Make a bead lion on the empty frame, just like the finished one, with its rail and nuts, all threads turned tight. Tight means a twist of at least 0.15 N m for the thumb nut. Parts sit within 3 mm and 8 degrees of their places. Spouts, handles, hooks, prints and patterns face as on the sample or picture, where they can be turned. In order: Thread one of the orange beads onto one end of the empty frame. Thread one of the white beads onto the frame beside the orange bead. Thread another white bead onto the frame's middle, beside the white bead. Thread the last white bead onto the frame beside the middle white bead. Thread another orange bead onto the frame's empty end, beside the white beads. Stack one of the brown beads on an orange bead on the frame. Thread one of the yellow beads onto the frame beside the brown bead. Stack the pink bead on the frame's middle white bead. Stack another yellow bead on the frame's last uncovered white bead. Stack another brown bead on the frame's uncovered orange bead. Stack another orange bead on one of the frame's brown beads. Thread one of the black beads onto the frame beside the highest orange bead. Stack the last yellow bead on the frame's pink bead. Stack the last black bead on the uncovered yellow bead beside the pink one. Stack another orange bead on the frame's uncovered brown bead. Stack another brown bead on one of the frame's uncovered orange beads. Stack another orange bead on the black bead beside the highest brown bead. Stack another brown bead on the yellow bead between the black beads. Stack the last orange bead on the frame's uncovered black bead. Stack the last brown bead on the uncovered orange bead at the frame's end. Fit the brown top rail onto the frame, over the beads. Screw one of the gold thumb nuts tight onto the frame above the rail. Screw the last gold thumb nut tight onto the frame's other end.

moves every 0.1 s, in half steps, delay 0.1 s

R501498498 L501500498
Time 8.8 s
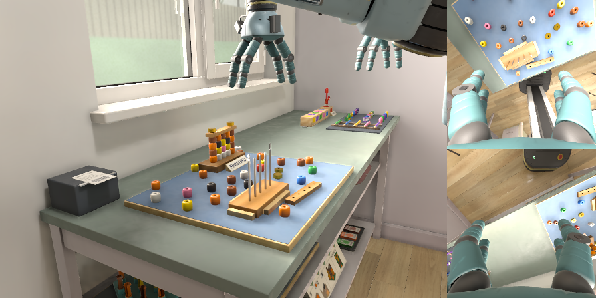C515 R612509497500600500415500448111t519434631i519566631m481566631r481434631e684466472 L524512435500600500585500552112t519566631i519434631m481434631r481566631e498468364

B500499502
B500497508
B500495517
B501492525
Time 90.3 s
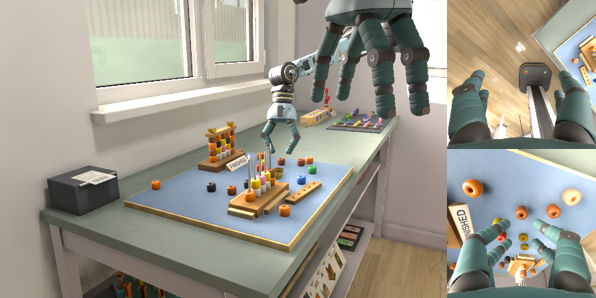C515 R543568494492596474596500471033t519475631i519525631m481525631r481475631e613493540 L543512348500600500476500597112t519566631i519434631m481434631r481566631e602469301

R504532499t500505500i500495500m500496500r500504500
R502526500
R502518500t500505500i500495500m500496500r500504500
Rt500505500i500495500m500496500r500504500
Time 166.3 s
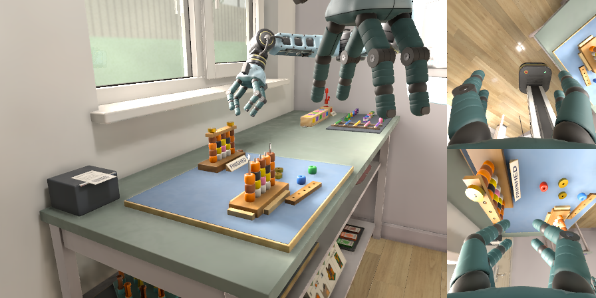C515 R516537501468583453582500443034t519475631i519525632m481525631r481475631e608496540 L543512348500600500476500597112t519566631i519434631m481434631r481566631e602468301

R506532624479502516500
R505564604483502515500
R503592580488502511500
R503608555492502508500e489518497
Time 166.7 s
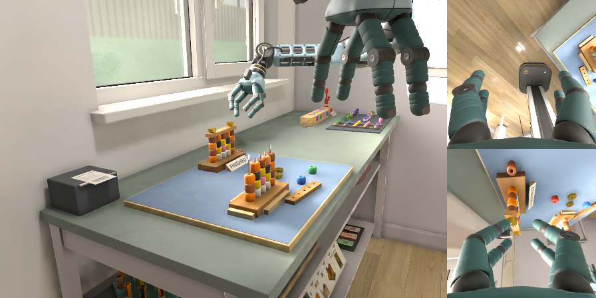C515 R517545523460572443582499443034t519475631i519525632m481525631r481475631e613501539 L543512348500600500476500597112t519566631i519434631m481434631r481566631e602468301

R502610534e481518497
R503596520499502502500
R503574512
R504550507
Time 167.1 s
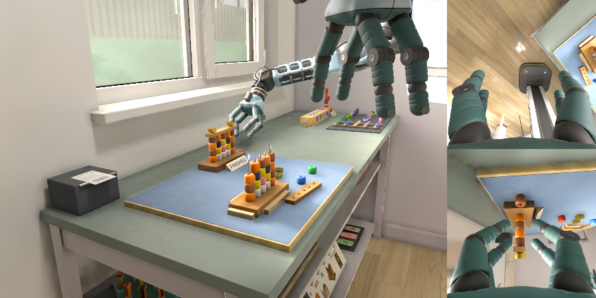C515 R517561528459569441582499442034t519475631i519525632m481525631r481475631e611504539 L542512348500600500477500597112t519566631i519434631m481434631r481566631e602468301

R503530503
R502516500
hold
hold
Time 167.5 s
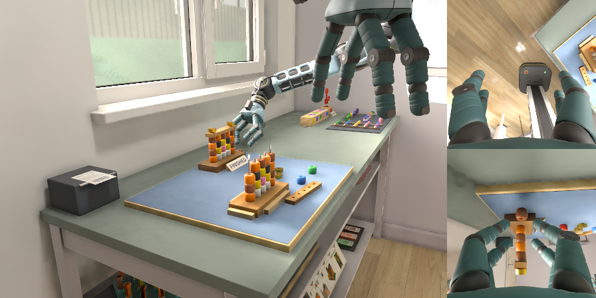C515 R517567529458570442581500442034t519475631i519525632m481525631r481475631e609504539 L543512348500600500476500597112t519566631i519434631m481434631r481566631e603468301

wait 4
R503496497
hold
hold
hold
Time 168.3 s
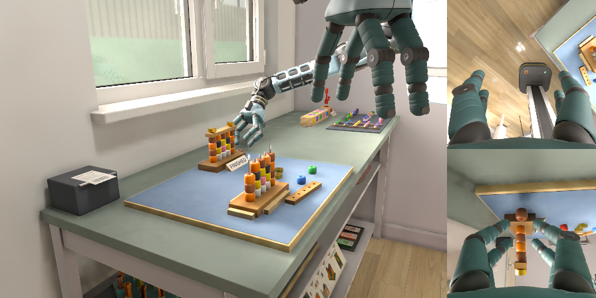C515 R517567528458570442581500442034t519475631i519525632m481525631r481475631e609504539 L542512348500600500476500597112t519566631i519434631m481434631r481566631e602468301

R496508491
R491518482
R486524477
R486524477t500505500i500494499m500495500r500504500
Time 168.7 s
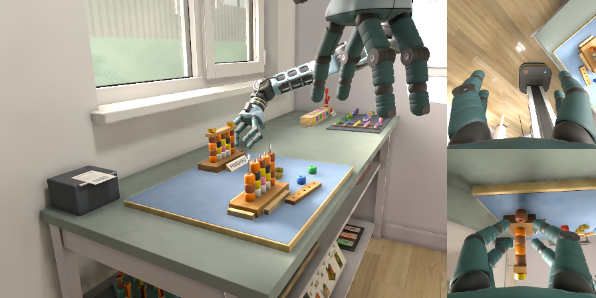C515 R516569527458570442581500442034t519475631i519525632m481525631r481475631e608504539 L543512348500600500476500597112t519566631i519434631m481434631r481566631e602468301

R489520480
R492514485t500505500i500494500m500495500r500504500
Rt500505500i500495500m500495500r500504500
R501502496t500505500i500495500m500495500r500504500
